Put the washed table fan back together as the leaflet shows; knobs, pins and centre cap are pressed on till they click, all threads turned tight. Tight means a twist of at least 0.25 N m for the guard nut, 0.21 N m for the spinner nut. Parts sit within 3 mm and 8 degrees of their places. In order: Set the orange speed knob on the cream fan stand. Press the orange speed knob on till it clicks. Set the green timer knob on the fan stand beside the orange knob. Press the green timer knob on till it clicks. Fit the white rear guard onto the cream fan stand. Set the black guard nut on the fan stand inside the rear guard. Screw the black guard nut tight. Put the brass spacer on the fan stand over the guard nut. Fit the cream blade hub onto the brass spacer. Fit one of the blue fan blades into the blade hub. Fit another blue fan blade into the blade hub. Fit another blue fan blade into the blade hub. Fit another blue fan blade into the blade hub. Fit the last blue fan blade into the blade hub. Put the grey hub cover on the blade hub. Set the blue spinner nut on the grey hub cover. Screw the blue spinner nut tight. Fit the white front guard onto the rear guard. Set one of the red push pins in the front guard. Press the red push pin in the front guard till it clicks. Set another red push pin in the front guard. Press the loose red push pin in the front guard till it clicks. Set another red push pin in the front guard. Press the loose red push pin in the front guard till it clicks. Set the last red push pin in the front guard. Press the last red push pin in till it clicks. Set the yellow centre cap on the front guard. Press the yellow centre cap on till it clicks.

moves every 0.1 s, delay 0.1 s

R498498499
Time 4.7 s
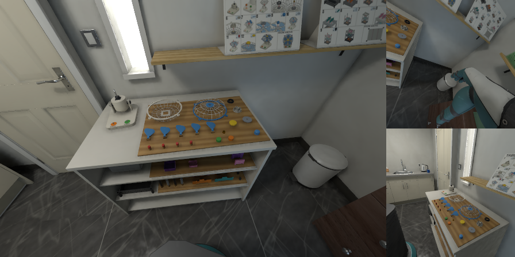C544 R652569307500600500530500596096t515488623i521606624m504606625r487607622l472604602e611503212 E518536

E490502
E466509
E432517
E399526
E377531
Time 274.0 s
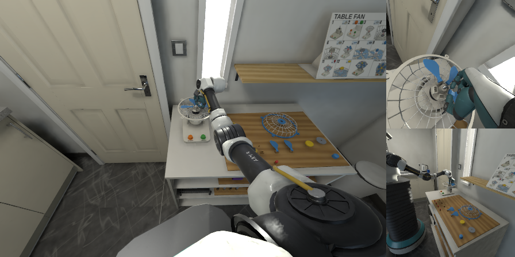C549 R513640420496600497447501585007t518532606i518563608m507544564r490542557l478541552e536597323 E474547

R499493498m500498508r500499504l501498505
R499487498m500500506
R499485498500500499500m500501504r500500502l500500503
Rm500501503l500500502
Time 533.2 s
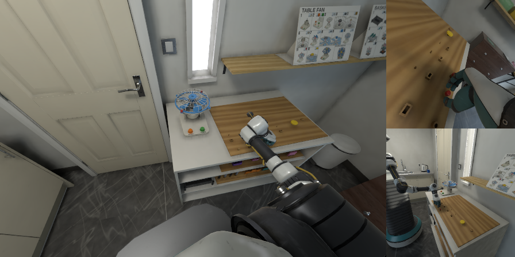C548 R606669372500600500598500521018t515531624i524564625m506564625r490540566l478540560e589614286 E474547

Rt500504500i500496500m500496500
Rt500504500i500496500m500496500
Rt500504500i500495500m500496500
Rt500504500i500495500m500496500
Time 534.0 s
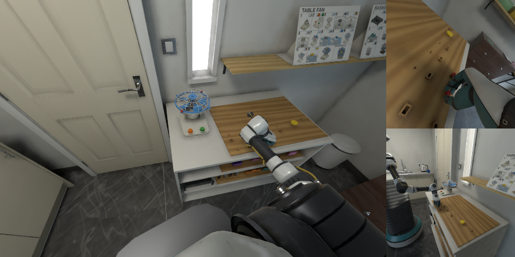C548 R606669372500600500598500521009t515533625i524557626m506557625r490540566l478540560e590614286 E474547

Rt501510497l501500497
Rt500506498r500500497
Rr500500497l500500498
Rr500500497l500500498
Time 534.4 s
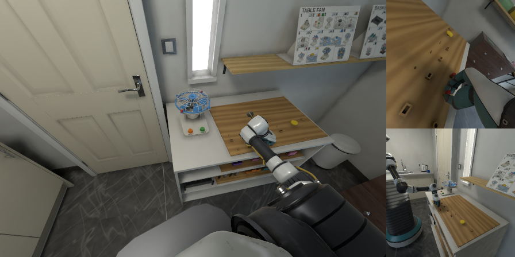C548 R606669372500600500598500521006t515536624i524557626m506557625r490540562l479540556e590614286 E474547

Rr500500497l500500498
hold
Rt500507499m500498499r500501498l500501498
R499493499t500507498
R499485499i499496498
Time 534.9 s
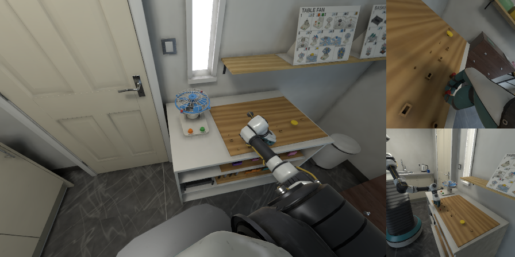C548 R606669372500600500598500521006t515536624i524557626m506557625r490541559l479540554e590614286 E474547

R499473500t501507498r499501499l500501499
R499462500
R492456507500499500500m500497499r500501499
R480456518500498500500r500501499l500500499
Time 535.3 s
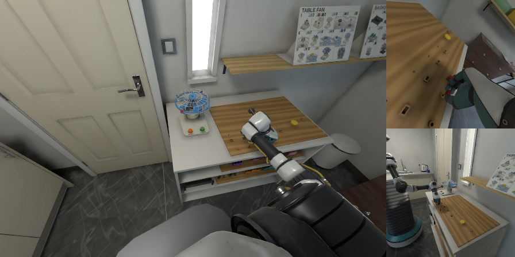C548 R606659373500600500598500521006t515536624i523557625m506557625r490542558l478541553e596608287 E474547

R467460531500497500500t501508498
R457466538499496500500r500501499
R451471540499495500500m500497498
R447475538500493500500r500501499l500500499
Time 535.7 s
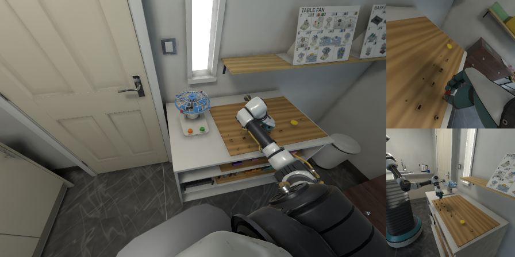C548 R594645384500600500597500525006t515537624i523557625m506557625r490543557l478541552e578612300 E474547

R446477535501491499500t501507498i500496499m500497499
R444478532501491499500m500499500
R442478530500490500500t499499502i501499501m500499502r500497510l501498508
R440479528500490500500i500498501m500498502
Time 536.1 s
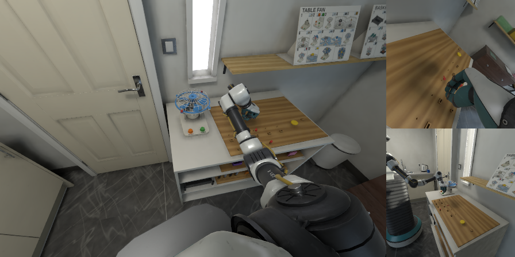C549 R574637397500600500594500535000t516543623i523554624m506554624r490543556l478541551e555611312 E474547

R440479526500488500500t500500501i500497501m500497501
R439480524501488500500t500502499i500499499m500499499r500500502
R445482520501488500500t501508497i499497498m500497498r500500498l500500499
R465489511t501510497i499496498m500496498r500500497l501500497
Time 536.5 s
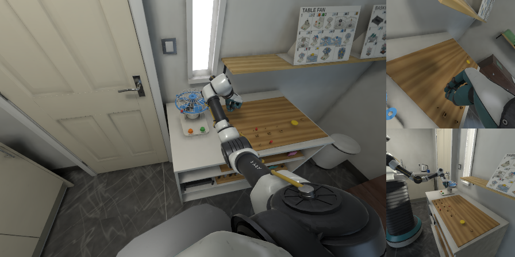C549 R552630407500600500587500549000t515542624i524552625m506552625r490540566l479539559e537604318 E474547

Rt500505499i499498500m500498500r500500497
Rr500500497l501500498
Rl500501498
R506501498500500500500t500502499i500499499m500500499l500501499
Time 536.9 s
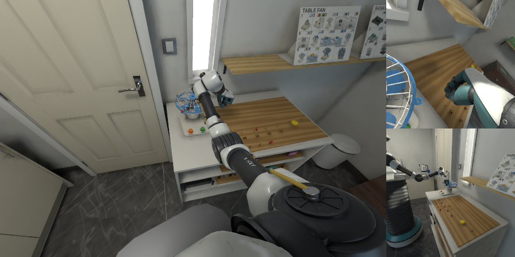C549 R546628409500600500585500553000t515544624i523553626m506552625r490540562l479539556e535603319 E474547

R517506497t500495500i500505500m500505500r500500501l500500501
R532512495t500488500i501510500m500511500r500501503l500498503
R545517494t500485500i500512500m500512500r500501504
R553520493t500489500r500500502l500499502
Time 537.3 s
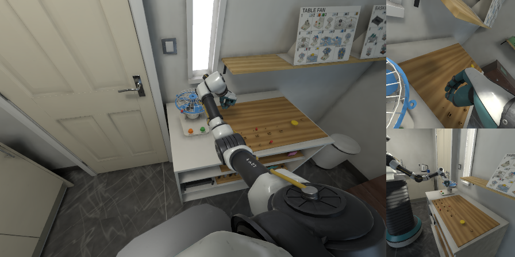C549 R554632408501600500585500553008t515537624i524559625m506560625r490541564l479539557e543606317 E474547

R555521493r500500502l500500502
R556521493r500499501
R555521494l500501501
R554521494
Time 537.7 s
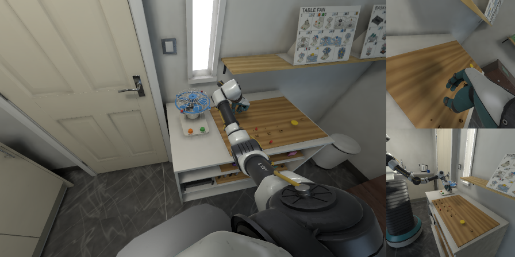C549 R574641406500600500585500553022t515529624i524565625m506565625r490540566l478538559e558609313 E474547

R554521493
R555522493
R555522493
R550519494
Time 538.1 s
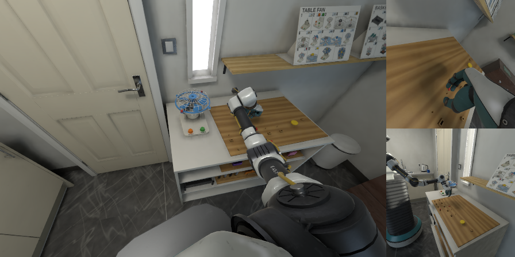C549 R594649405500600500585500553022t515528624i524565625m506565625r490540566l478539559e570607310 E474547

R542516494
R529510495501501500500
R514504497
R504499498
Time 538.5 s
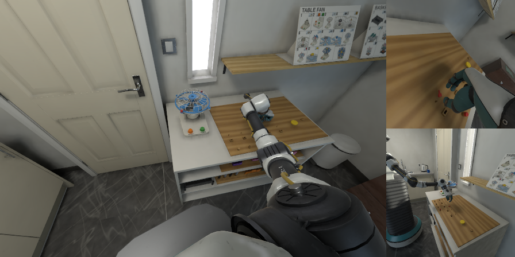C549 R609656403500600500585500552022t515528624i524565625m506565625r490540566l478539560e575605309 E474547

R500497499500500500500
hold
hold
R499498498
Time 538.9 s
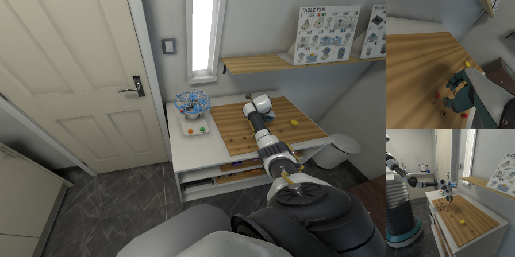C549 R609656404500600500585500552022t515528624i524565625m506565625r490540566l478539559e575605310 E474547

hold
Rt500499501i500502501m500499500
Rt500490502i499512503m499493496
Rt500476502i497526502m499479476
Rt500466499i493533498m500478459
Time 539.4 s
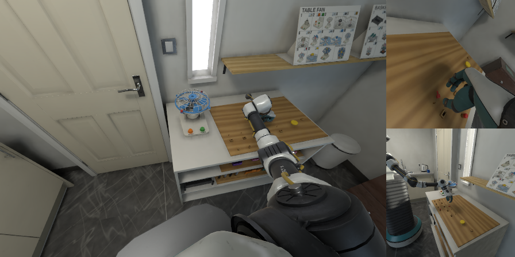C549 R609656404500600500585500552029t515523626i523573628m506561622r490540566l478539559e575605310 E474547

Rt500469497i493527496m501488461
Rm501499475
Rm500501489
Rm500500495
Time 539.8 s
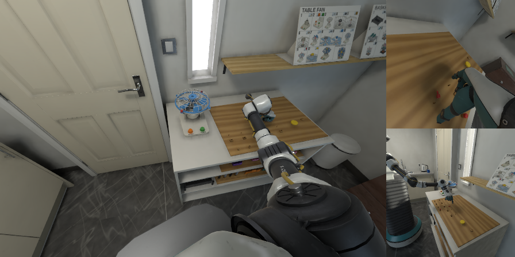C549 R609656403500600500585500552071t515488623i516605624m506544577r490540566l478539559e575605310 E474547

hold
Rt500516501i499489501m500500499
hold
Rt500514501i499487501
Rt500506500i500492500
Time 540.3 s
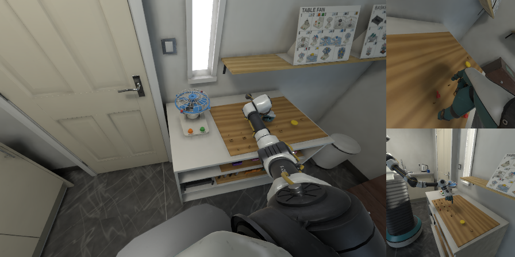C549 R609656403500600500585500552055t515500624i515596625m506543575r490540566l478539559e575605310 E474547

Rt500505500i500493500m500500499r500500499l501500499
Rt500505500m500501500r499500500l501500500
Rt500502500m501500500
Rt500506500i500494500m500500499r500500499l500500499
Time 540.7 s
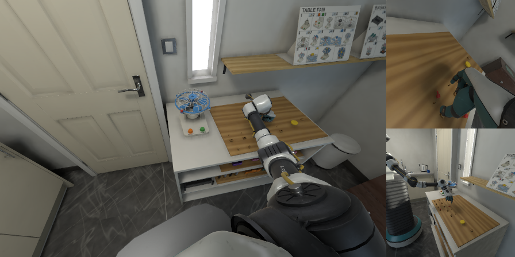C549 R609656403500600500585500552042t515508624i515587625m506544574r490540566l479539559e575605310 E474547

Rt500502500i500497500m500499500r501500500l500500501
Rt500506500i500493500m500500498r500501498l500500499
Rt500508500i500491500m500500501r500500501l500500501
Rt500510500i500488500
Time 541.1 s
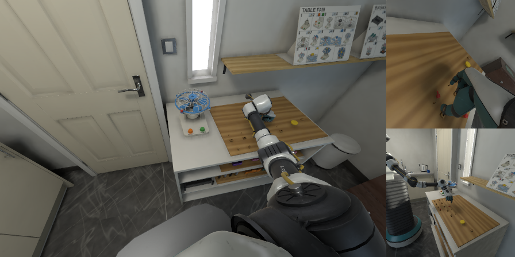C549 R609656403500600500585500552032t515514624i515579625m506543573r490540565l479539559e575605310 E474547

Rt500510500i500488500
Rt500509500i500493500
Rt500505500i500495500
Rt500503500i500496500
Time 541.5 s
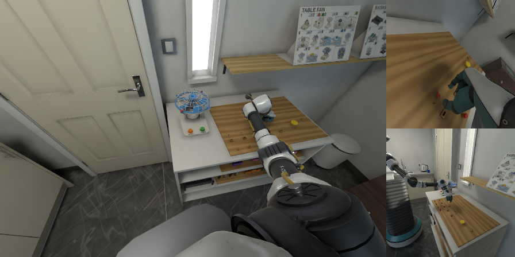C549 R609656403500600500585500552016t515525625i515568625m506543574r490540566l479539560e575605310 E474547

Ri500498500
Rt501506499i501494499m500500498r500500499l500500499
Rt500502499i500498499m500501500r500501500
Rt500506499i500494499m500500498r500500498
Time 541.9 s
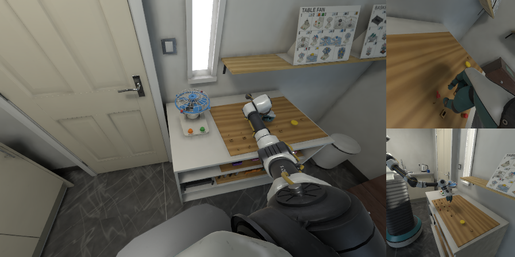C549 R609656403500600500585500552008t515530624i515562625m506544573r490540565l478539559e575605310 E474547

Rt499499501i499502501m500500501r500500501l501500500
Rt500499501
Rr500500501
Ri500501500
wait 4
R500498498
hold
hold
R499499496508507501500
